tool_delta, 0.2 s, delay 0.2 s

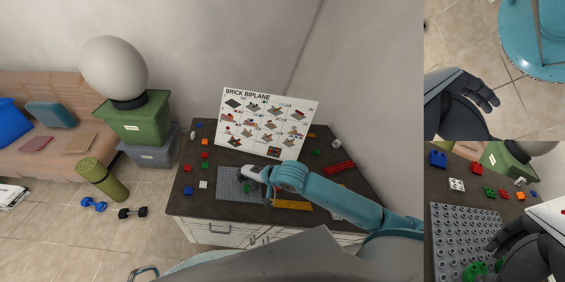R 139 539 265, 0 100 0, -62 0 79, 34, tips 15 22 124, 21 71 125, 4 71 125. L -246 943 -251, 11 72 -68, 21 -69 -70, 52, tips 15 -13 124, 21 -80 125, 4 -80 125. Base. Head -14 47. Camera 1500, 0 73 68, 100 0 0

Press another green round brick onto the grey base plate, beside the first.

R499520511500500500508t500496500i500504500m500505500 L500500500t499500500i500500500m500500500 B500500500
